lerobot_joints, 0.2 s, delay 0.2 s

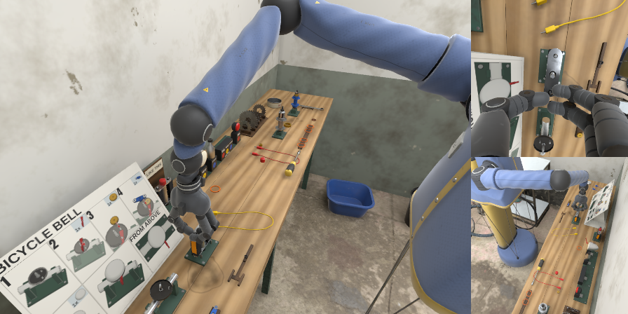R joints 106 0 -119 96 -60 13 -1, 692 174 112, 0 0 -100, -99 -12 0, 0, tips 0 -12 160, 15 13 161, -15 7 160. Torso joints 781. Base. Camera 333 610 736, 39 -75 -54, -88 -47 2
{"j1.pos": 105.9, "j2.pos": -0.2, "j3.pos": -119.1, "j4.pos": 95.9, "j5.pos": -59.7, "j6.pos": 12.7, "j7.pos": -1.3, "grip.pos": 0, "thumb_x.pos": 0.0, "thumb_y.pos": -11.6, "thumb_z.pos": 159.7, "index_x.pos": 15.2, "index_y.pos": 13.3, "index_z.pos": 161.4, "middle_x.pos": -15.2, "middle_y.pos": 7.2, "middle_z.pos": 159.8, "t1.pos": 780.9, "forward.pos": 0.0, "left.pos": 0.0, "turn_left.pos": 0.0}

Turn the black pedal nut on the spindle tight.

{"j1.pos": 101.7, "j2.pos": 1.9, "j3.pos": -113.8, "j4.pos": 94.4, "j5.pos": -65.8, "j6.pos": 9.7, "j7.pos": 38.1, "grip.pos": 0, "thumb_x.pos": 0.0, "thumb_y.pos": -6.8, "thumb_z.pos": 155.8, "index_x.pos": 15.2, "index_y.pos": 8.0, "index_z.pos": 157.7, "middle_x.pos": -15.2, "middle_y.pos": 4.9, "middle_z.pos": 157.5, "t1.pos": 781.7, "forward.pos": 0.0, "left.pos": 0.0, "turn_left.pos": 0.0}
